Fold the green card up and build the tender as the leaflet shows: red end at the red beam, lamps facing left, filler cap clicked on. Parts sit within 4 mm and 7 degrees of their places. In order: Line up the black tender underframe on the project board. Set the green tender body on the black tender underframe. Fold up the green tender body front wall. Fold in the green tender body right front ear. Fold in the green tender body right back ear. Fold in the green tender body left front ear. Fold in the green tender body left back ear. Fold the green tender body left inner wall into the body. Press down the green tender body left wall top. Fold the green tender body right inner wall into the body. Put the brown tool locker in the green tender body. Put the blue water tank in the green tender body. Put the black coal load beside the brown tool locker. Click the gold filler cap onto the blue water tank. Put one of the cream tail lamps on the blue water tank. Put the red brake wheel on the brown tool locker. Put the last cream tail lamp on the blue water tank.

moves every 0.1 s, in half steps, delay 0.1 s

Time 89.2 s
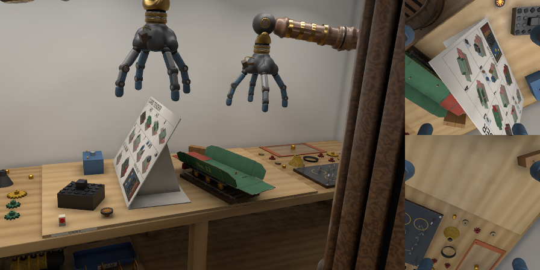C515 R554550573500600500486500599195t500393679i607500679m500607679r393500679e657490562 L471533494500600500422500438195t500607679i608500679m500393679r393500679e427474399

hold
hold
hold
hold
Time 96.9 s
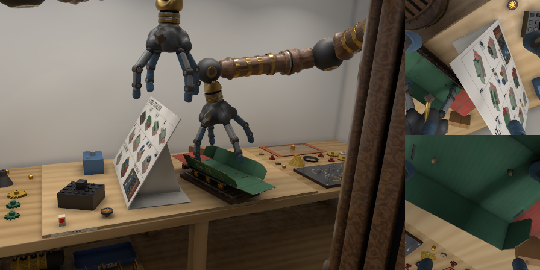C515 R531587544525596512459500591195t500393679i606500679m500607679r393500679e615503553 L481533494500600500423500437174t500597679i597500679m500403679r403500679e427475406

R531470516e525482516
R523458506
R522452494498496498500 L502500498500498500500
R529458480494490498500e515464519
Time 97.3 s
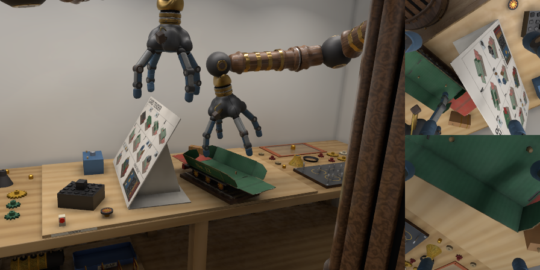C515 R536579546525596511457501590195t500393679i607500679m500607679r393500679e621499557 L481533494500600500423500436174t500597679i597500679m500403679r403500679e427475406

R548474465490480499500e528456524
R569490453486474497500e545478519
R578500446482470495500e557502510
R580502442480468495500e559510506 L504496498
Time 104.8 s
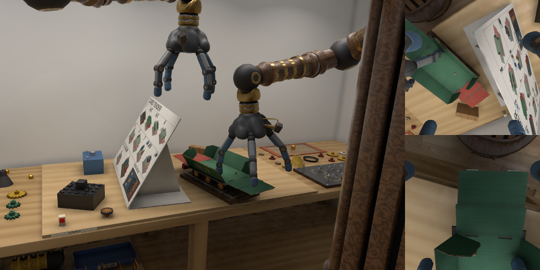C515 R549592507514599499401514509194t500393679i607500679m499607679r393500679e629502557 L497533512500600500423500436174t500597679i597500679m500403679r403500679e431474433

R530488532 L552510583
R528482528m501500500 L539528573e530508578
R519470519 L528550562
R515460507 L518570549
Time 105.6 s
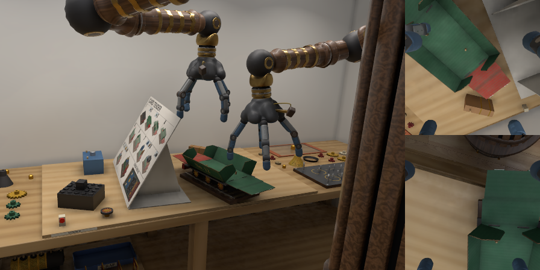C515 R561583510513599499401513505195t500393679i607500679m500607679r393500679e640495561 L508563538500600499423500436174t500597679i597500679m500403679r403500679e442487457

R544518475498478504500 L504596530
R539516479496472504500 L504584526
R533512482496468504500 L501566520
R529510484496468506500 L501542510
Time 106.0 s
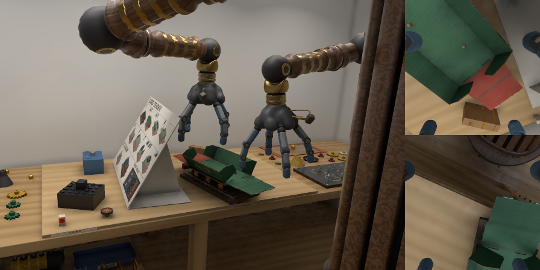C515 R568586507510600499401510486195t500393679i607500679m500607679r393500679e647496562 L509578544500600499423500436174t500597679i597500679m500403679r403500679e448496460

R527510484498468506500e518484505 L498516502
R529512484498466506500
R529512484498466506500
R529510484498468506500
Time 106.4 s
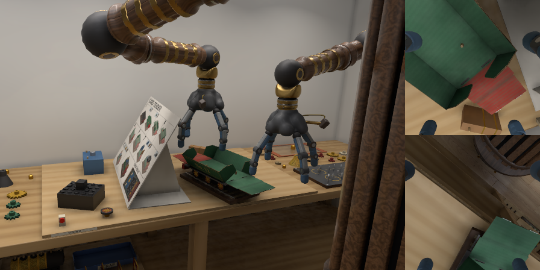C515 R574589503504600500409504459195t500393679i607500679m500607679r393500679e651493562 L508581544500600500423500436174t500597679i597500679m500403679r403500679e448497460

R527510484498468504500
R527510484498468504500
R527510484498470506500
R521506488500478504500
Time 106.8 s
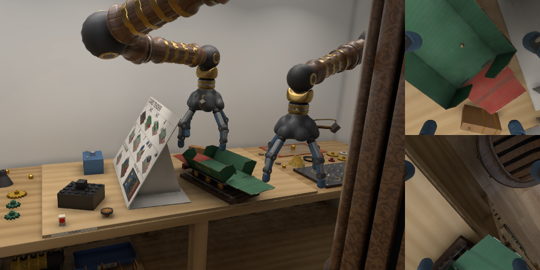C515 R580591500500600500421500438195t500393679i607500679m500607679r393500679e655490563 L508581544500600500423500436174t500597679i597500679m500403679r403500679e448497460

R510502493500490502500
hold
hold
hold
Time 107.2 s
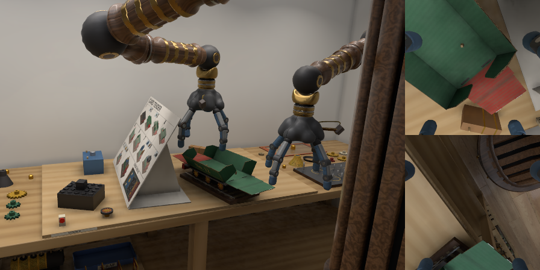C515 R580591499500600500423500436195t500393679i607500679m500607679r393500679e656490563 L508581544500600500423500436174t500597679i597500679m500403679r403500679e448497460

hold
hold
hold
R500500498 L500498496
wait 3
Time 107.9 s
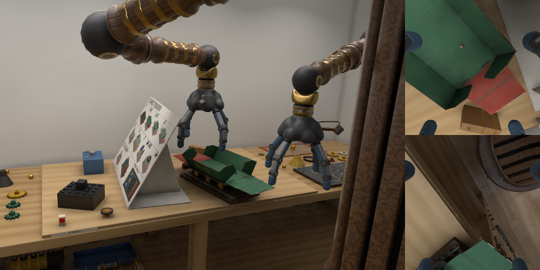C515 R580592499500600500423500437195t500393679i607500679m500607679r393500679e655490563 L508581544500600500423500436174t500597679i597500679m500403679r403500679e448497460

R489486489500496498500 L516498505t500505500i505500500m500495500r495500500
R474472476498490496500 L531498512500502500500t500510500i511500500m500489500r489500500
R459460465496486494500e426482505 L543500519t500511500i511500500m500489500r489500500e527500542
R449454456493482492500 L550500523e529498546
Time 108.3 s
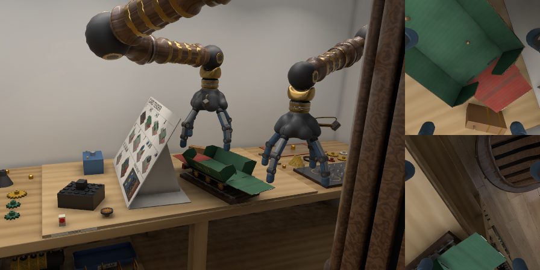C515 R573585494503600497428501430195t500393679i607500679m500607679r393500679e646488564 L515581547500600500423500437196t500608679i608500679m500392679r392500679e451497464

R438460446493480492500 L545498519500502500500
R434472441493480490500 L537498513
R438486442491482493500 L520498505
R446502450494484494500
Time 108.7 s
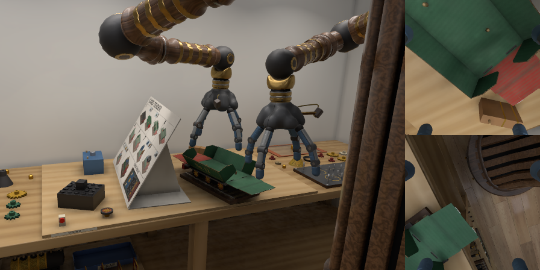C515 R561580483510599493438501422195t500393679i607500679m500607679r393500679e623487561 L522581550500600500422500437196t500609679i609500679m500391679r391500679e455498471

R468526470
R487546489498498500500e487522489
R500550500
R505540510
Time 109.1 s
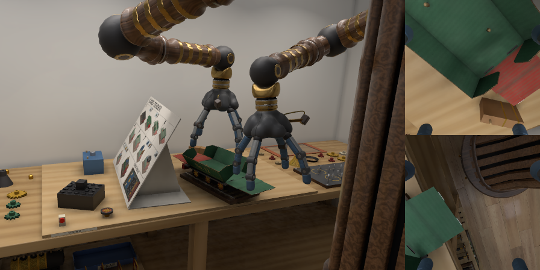C515 R556588479512599492441501419195t500393679i607500679m500607679r393500679e616492558 L521581550500600500422500437196t500609679i609500679m500391679r391500679e455498470

R504516522500500502500
R500492534
R493486539
R483492537
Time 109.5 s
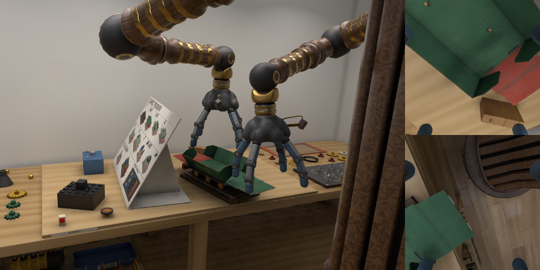C515 R555589487511599492441500419195t500393679i607500679m500607679r393500679e620491559 L521581550500600500422500437196t500609679i609500679m500391679r391500679e455498470

R474498534
R468504528e488492499 L502498500
R463512517e475498494
R460516507
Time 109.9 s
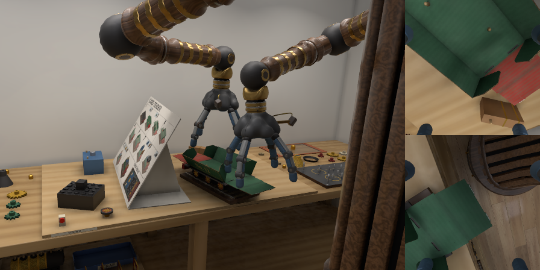C515 R547591492512599492441500419195t500393679i607500679m500607679r393500679e618490559 L521581550500600500422500437196t500609679i609500679m500391679r391500679e455498470

R466514498r499500500
R474508496
R497500508
R518494523
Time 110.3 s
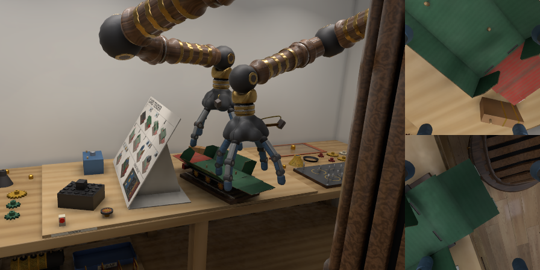C515 R543592493511599492441500419195t500393679i607500679m500607679r395499680e614491557 L521581550500600500422500437196t500609679i609500679m500391679r391500679e455498470

R528490532
R530486534
R524472524e529474516
R517460515 L500498496
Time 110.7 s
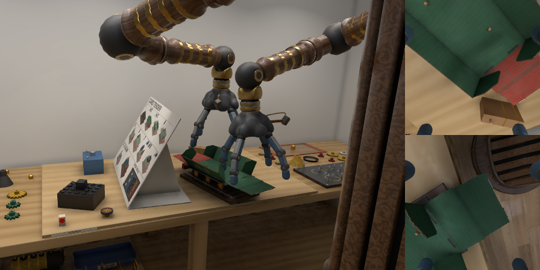C515 R548587500511599492441500419195t500393679i607500679m500607679r393500679e622487561 L522581550500600500422500437196t500609679i609500679m500391679r391500679e455498470

R516452505502502500500 L487498491
R524454498504508502500 L473498484
R546470495506518506500 L458498479
R570490495509526509500 L450498475
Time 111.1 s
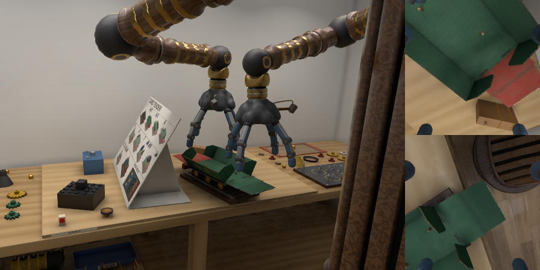C515 R556580501507600495434501425195t500393679i607500679m500607679r393500679e629483564 L514581547500600500422500437196t500609679i609500679m500391679r391500679e452498466

R582504496509526511500e583504510 L456498477e478492471
R584512496509524509500 L469498484
R580530496506516506500 L483498491
R572548495502508502500
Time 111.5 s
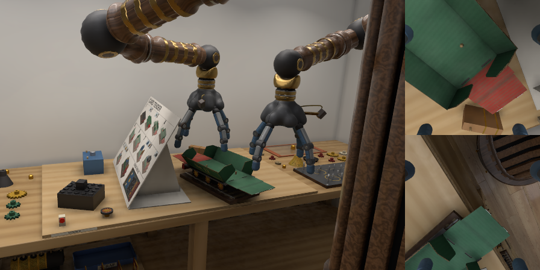C515 R571583500500600500423500436195t500393679i607500679m500607679r393500679e647485565 L508581544500600500422500438196t500609679i609500679m500391679r391500679e447496460

R558548496
R542538497
R524520496
hold
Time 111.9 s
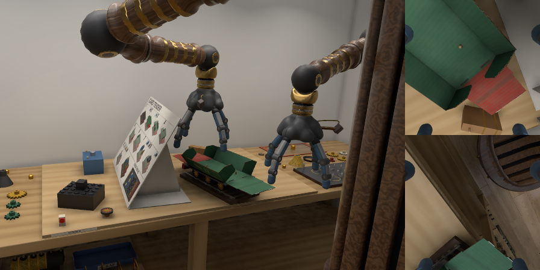C515 R580592500500600500423500437195t500393679i607500679m500607679r393500679e656490563 L508581544500600500422500437196t500609679i609500679m500391679r391500679e447496460

hold
hold
L500514498
L500528498
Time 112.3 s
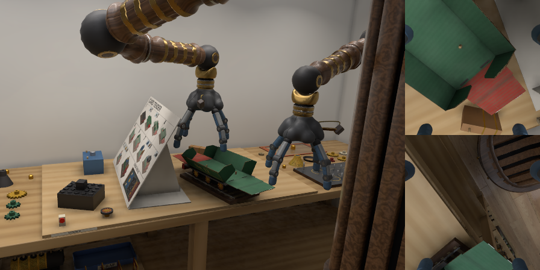C515 R580592499500600500423500437195t500393679i607500679m500607679r393500679e655489563 L508582544500600500422500437196t500609679i609500679m500391679r391500679e448497460

L502536498
L502538498t500496500i498500500m500502500r502500500
L500536496t500491500i492500500m500508500r508500500
L500532496t500488500i489500500m500511500r511500500
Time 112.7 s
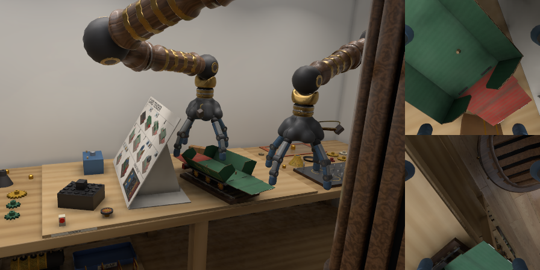C515 R580591500500600500423500437195t500393679i607500679m500607679r393500679e655489563 L508591544500600500422500437187t500602679i604500679m500396679r397500680e449502459

L500518498t500490500i489500500m500511500r510500500
Lt500493499i490500499m500510499r510500499
Lt500495499i490500499m500510499r510500499
R502502500 Lt500496500i489500500m500511500r510500500
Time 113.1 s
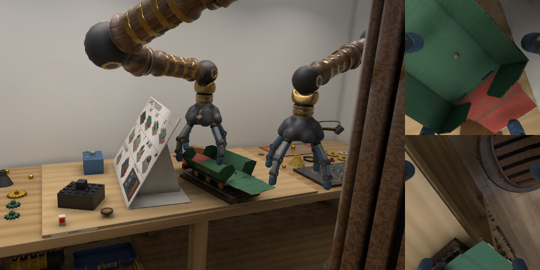C515 R580592500500600500423500437195t500393679i607500679m500607679r393500679e655489563 L507593544500600500422500437163t500592678i590500679m500410679r410500679e450503459

R500522500 Lt500494500i488500500m500512500r512500500
R498544500 Lt500493500i487500500m500513500r512500500
R496560502502502502500e493528490 Lt500492500i488500500m500499500r511500500
R498566502 Lt500491500i488500500r512500500
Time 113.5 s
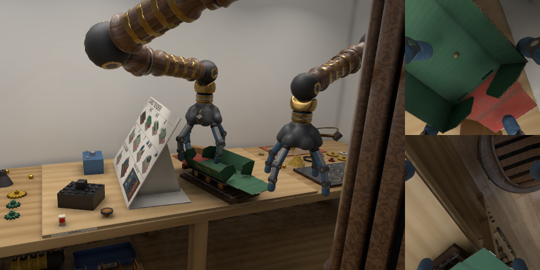C515 R579602500500600500422500437195t500393679i607500679m500607679r393500679e654494562 L507593544500600500422500437147t500584679i576500679m500418679r423500679e450503459

R494556506 Lt500491500i488500500r512500500
R493540509 Lt500491500i489500500r512500500
R495510508 Lt500491500i495500500r505500500
R496484506 Lt500491500i497500500r504500500
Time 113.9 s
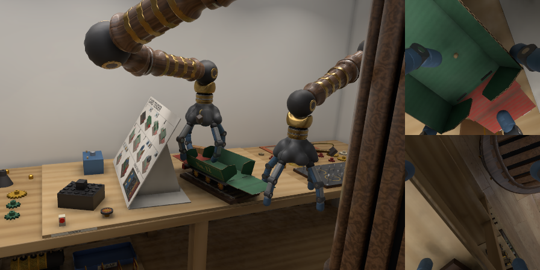C515 R578609502500600500422500437195t500393679i607500679m500607679r393500679e653498560 L507593544500600500422500437142t500575679i565500679m500414679r435500679e450503459

R496470504 L504498500t500499500i493500499m500509500r507500499
R494468504 Lt500496500i484500497m500519500r516500497
R494468506 Lt500491499i478500495m500526499r522500495
R494468506m499500500
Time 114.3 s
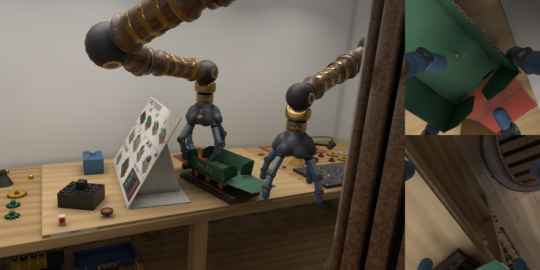C515 R577602503500600501422500437195t500393679i607500679m501607679r393500679e654494562 L508593544500600500422500437121t500569678i551500676m500428679r449500676e450503459

R493464509 L502498500t500481497i480500496m500522497r520500496
R493462511 Lt500486499i488500499m501516498r511500499
R491462513m497501500 L502500498t500491499i495500501m501512498r505500501
R487460515m496500500 Lt500495500i504500503m500509499r496500503
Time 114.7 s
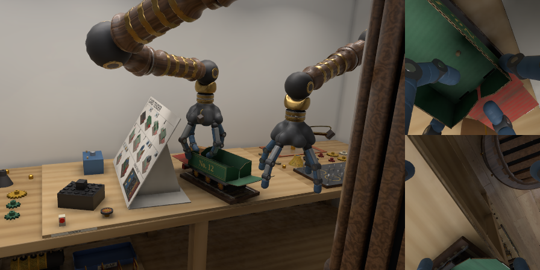C515 R575594506500600501422500437195t500393679i607500679m502607679r393500679e654489564 L508593544500600500422500437107t500560678i534500674m500433679r465500674e450503459

R483460519m496500500 Lt500497500i507500503m500506500r493500503
R483462521m496500500e493466509 L502500500t500499500i507500503m500504500r493500503
R480464524 Lt500499500i506500502m501503500r494500502
R478466526 L504498500t500499500i505500501m501502500r495500501
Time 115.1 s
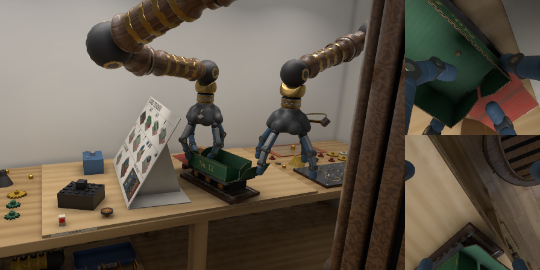C515 R571585511500600501422500437195t500393679i607500679m499608679r393500679e653482565 L508593544500600500422500437109t500561678i543500678m500433679r457500678e451503460

R476470530 Lt500500501i504500501m500501500r496500501
R474474530 Li503500501
R474478530m499499500 Lm500501500r498500501
R474480534 L504500500t500500499i502500500r498500500
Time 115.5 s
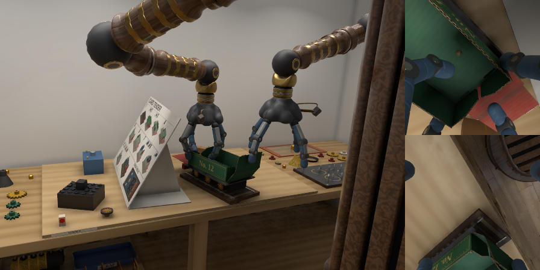C515 R565580517500600500422500437196t500393679i607500679m498608679r393500679e651477566 L508593544500600500422500437110t500562679i546500678m500432679r454500678e451503460

R472486536
R471492536m500500501e486486503 Lm500500499
R472498534498500500500 L502498500t500499500
R472502534498500498500m501500500
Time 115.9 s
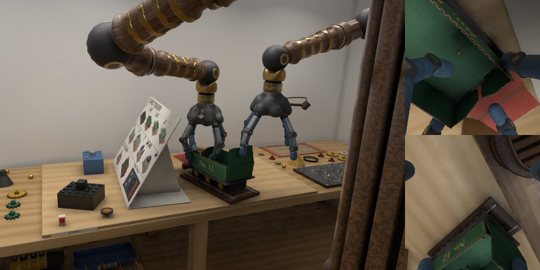C515 R558578526500600499422500437195t500393679i607500679m499608679r393500679e649475567 L509593545500600500422500437112t500563679i547500678m500432678r452500678e451503460

R474510530498500496500
R476516528496502496500 Li501500500m500501500r499500500
R480524526496502496500m498500500 Lt500499500i505500501m500501501r495500501
R483530521496502496500 Lt500501500i512500501m500502501r488500501
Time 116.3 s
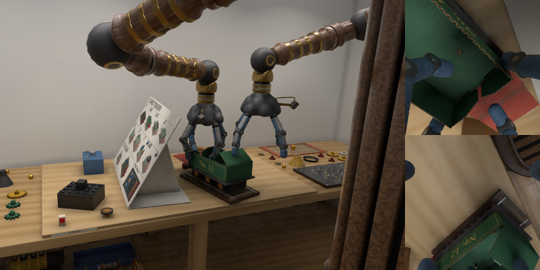C515 R553583533504600496422500437196t500393679i607500679m501608679r393500679e644477566 L509593545500600500422500437112t500563679i550500679m500432679r450500679e451503460

R489536515496500496500 Lt500502500i517500500r484500500
R496538506494500494500m498499500e482520495 Lt500502500i514500500m500502500r487500500
R504536498494502494500 Lt500502500m500503500
R507532491496502494500m498498501 Lt500501500
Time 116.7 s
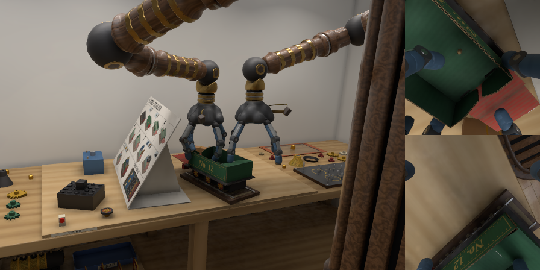C515 R552590534507599490422500437196t500393679i607500679m500608678r393500679e641482565 L509593545500600500422500437113t500565679i564500679m500433679r436500679e451503460

R513526485498500496500
R515520481498500496500
R517514481m500497501
R517508481m501497501 Lm501502500
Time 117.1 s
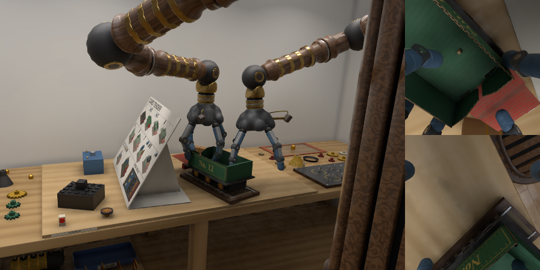C515 R555595531510599488422500438196t500393679i607500679m498608679r393500679e641485565 L509593545500600500422500437113t500566679i565500679m500434679r435500679e451503460

R515504483
R513502485m503498500 Lm500503500
R511500485
R511498485m504499500
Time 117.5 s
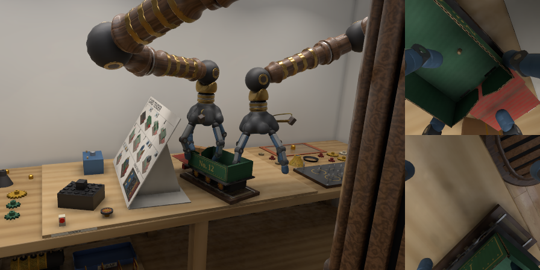C515 R558596527510599489422500438194t500393679i607500679m496606679r393500679e643486564 L509593545500600500422500437112t500566679i565500679m500434679r435500679e451503460

hold
Rm506500500 Lt500499500m500502499
Rm507500500
Rm508500500
Rm509500500 Lt500502500i503500500m500499500r496500500
Rm510500500 Lt500509500i509500500m500493500r491500500
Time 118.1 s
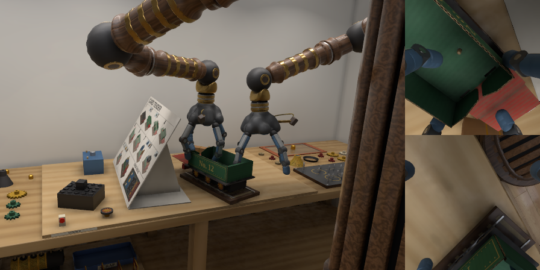C515 R558596527510599489421501439194t500393679i607500679m496606679r393500679e643486564 L509593545500600500422500437113t500566679i566500679m500434678r435500679e451503460

Rm510500500 Lt500516500i514500500m500485500r486500500
Rm510500500 Lt500517500i517500500m500481500r483500500
Rm511501500 Lt500511500m500487500
L504498498
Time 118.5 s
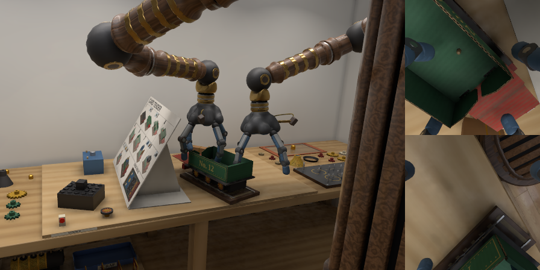C515 R558596527510599489421501439195t500393679i607500679m498607679r393500679e643486564 L509593545500600500422500437148t500584679i583500679m500416679r417500679e451503460

Rm511500500 Lt500501500
Rm511500500
L502498498
Rm511500500
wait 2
Rm511500499 L502494498
L502478498e499486510
